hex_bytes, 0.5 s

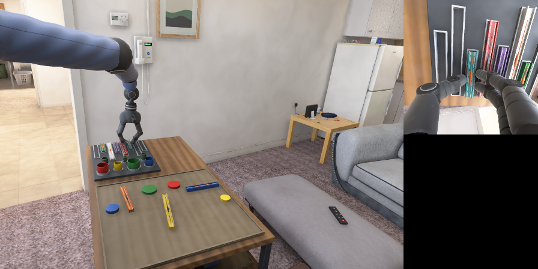R -368 566 1344, -9 100 -2, -90 -9 -43, 18, tips 0 -21 177, 15 20 178, -15 19 179. Base. Camera 616, 2 35 94, 100 -5 0

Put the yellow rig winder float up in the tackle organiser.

7FE8077A9800800800D968007F3802800800800800815801800800800
